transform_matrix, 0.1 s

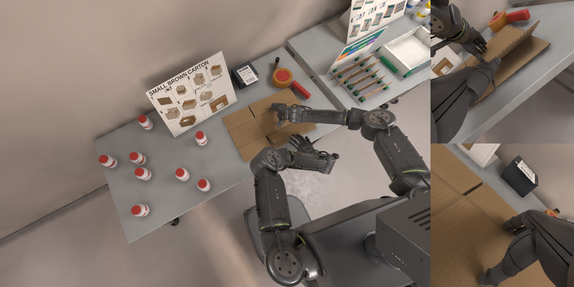R 628 -122 24, 1 0 -100, 100 7 1, 81, tips 13 -7 103, 18 89 104, 3 91 105, -11 90 102, -24 88 86. L 394 -159 38, 6 -9 -99, -100 -7 -5, 24, tips 46 -87 63, 23 -120 81, 4 -128 85, -15 -123 81, -34 -104 70. Base. Camera 243 291 1061, 32 -4 -95, -34 -94 -8
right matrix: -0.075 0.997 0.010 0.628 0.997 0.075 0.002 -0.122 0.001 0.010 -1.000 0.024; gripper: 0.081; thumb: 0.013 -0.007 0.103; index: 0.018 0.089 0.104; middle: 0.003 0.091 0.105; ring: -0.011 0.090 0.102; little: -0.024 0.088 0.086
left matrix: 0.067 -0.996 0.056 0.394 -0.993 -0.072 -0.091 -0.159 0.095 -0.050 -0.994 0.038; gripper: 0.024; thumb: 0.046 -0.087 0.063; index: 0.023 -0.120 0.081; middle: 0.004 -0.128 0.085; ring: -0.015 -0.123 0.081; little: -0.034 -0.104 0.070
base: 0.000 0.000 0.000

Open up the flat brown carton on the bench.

right matrix: -0.073 0.997 0.001 0.626 0.997 0.073 0.002 -0.122 0.002 0.001 -1.000 0.017; gripper: 0.070; thumb: 0.015 -0.007 0.103; middle: 0.003 0.081 0.107
left matrix: 0.063 -0.998 0.011 0.368 -0.993 -0.063 -0.097 -0.158 0.098 -0.005 -0.995 0.035; gripper: 0.029; middle: 0.005 -0.138 0.069; ring: -0.015 -0.122 0.081; little: -0.034 -0.104 0.071
